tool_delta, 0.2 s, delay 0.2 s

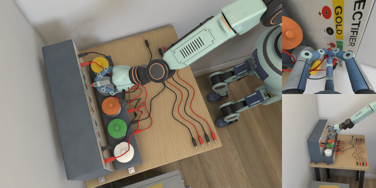R -171 833 333, -88 48 1, -40 -74 54, 4, tips 0 -12 145, 4 2 141, -10 9 145. Camera 1026, -2 94 33, 100 2 0

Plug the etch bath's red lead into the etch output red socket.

R505502508500500500496t500506497i500500500m507492495
